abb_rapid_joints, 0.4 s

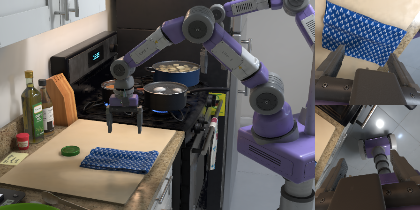R joints -33 39 9 83 -21 74 49, 421 84 273, 0 0 -100, 0 -100 0, 94. L joints 45 23 -3 91 -15 52 -74, 333 545 132, 0 -1 -100, -57 -82 1, 94. Torso joints 320. Camera -984 1217 731, 81 -49 -33, -52 -85 0
T_ROB_R: MoveAbsJ [-33.0,38.6,8.8,82.9,-21.5,73.5,49.3], vmax, fine, tool0;
T_ROB_R: g_MoveTo 94.0;
T_ROB_L: MoveAbsJ [44.6,23.4,-3.5,91.1,-15.1,51.8,-74.2], vmax, fine, tool0;
T_ROB_L: g_MoveTo 94.0;
Set_torso [319.6];

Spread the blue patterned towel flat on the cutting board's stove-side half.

T_ROB_L: MoveAbsJ [49.1,28.4,-1.8,86.4,-15.0,50.5,-85.8], vmax, fine, tool0;
